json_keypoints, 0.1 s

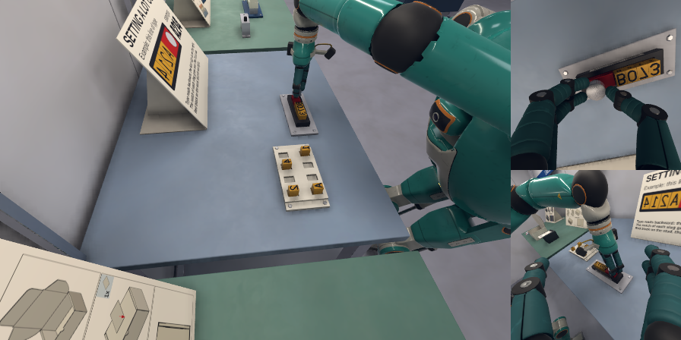R 454 -217 230, 41 88 -23, 85 -46 -23, 126, tips 0 -75 146, 12 74 147, -12 74 147. L 528 -101 65, -1 -1 -100, 10 99 -1, 23, tips 0 22 145, 12 -17 146, -12 -19 147. Base. Camera 545 587 495, 10 -63 -77, -99 -16 0
{"right": {"points": [404.6, -322.7, 258.1, 391.8, -183.3, 247.2, 516.6, -251.0, 212.9], "thumb": [0.0, -74.9, 145.6], "index": [11.5, 73.6, 146.7], "middle": [-11.5, 73.6, 146.7]}, "left": {"points": [528.8, -100.1, 184.6, 530.1, -80.2, 64.3, 525.6, -122.7, 64.8], "thumb": [0.0, 21.7, 144.5], "index": [11.5, -16.8, 146.1], "middle": [-11.5, -19.4, 146.6]}, "base": [0.0, 0.0, 0.000]}

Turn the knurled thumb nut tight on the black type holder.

{"right": {"points": [404.5, -323.0, 258.0, 391.7, -183.5, 247.2, 516.6, -251.2, 212.9]}, "left": {"points": [528.5, -100.8, 184.6, 529.8, -80.8, 64.3, 525.2, -123.4, 64.9], "thumb": [0.0, 23.3, 145.3], "index": [11.5, -18.5, 146.9], "middle": [-11.5, -15.1, 146.6]}, "base": [0.1, 0.0, 0.000]}
